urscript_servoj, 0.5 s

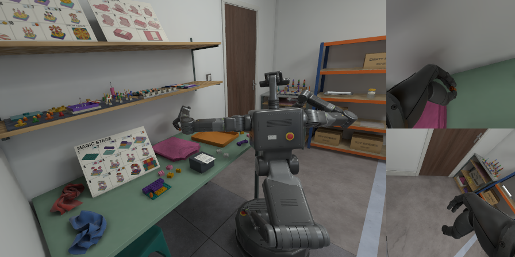R joints 66 69 -28 130 68 -96 47, 450 -300 133, 0 0 -100, 100 0 0, 44, tips 15 17 125, 24 76 125, 6 76 125, -10 40 66, -21 39 60. L joints 89 94 -71 88 61 -69 69, 460 680 91, 20 -6 -98, -40 -92 -2, 7, tips 16 -34 124, 24 -55 125, 6 -58 125, -10 -43 56, -22 -42 51. Torso joints 153. Base. Camera -1098 400 648, 94 10 -34, 7 -99 -9
servoj([1.1498, 1.1969, -0.4843, 2.2724, 1.1858, -1.6745, 0.8262]) # right
rq_move(138) # right
set_thumb([0.015, 0.017, 0.125]) # right
set_index([0.024, 0.076, 0.125]) # right
set_middle([0.006, 0.076, 0.125]) # right
set_ring([-0.010, 0.040, 0.066]) # right
set_little([-0.021, 0.039, 0.060]) # right
servoj([1.5514, 1.6368, -1.2375, 1.5313, 1.0681, -1.1971, 1.1958]) # left
rq_move(235) # left
set_thumb([0.016, -0.034, 0.124]) # left
set_index([0.024, -0.055, 0.125]) # left
set_middle([0.006, -0.058, 0.125]) # left
set_ring([-0.010, -0.043, 0.056]) # left
set_little([-0.022, -0.042, 0.051]) # left
set_torso([0.153])
set_base([0.000, 0.000, 0.0000])

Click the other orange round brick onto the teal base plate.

set_index([0.023, 0.076, 0.125]) # right
set_little([-0.021, 0.039, 0.059]) # right
servoj([1.5514, 1.7742, -1.2389, 1.5525, 1.2659, -1.0716, 0.8748]) # left
rq_move(255) # left
set_thumb([0.016, -0.044, 0.121]) # left
set_index([0.023, -0.050, 0.123]) # left
set_middle([0.006, -0.052, 0.123]) # left
set_ring([-0.011, -0.043, 0.056]) # left
set_little([-0.021, -0.042, 0.051]) # left
set_base([0.000, 0.000, -0.0005])
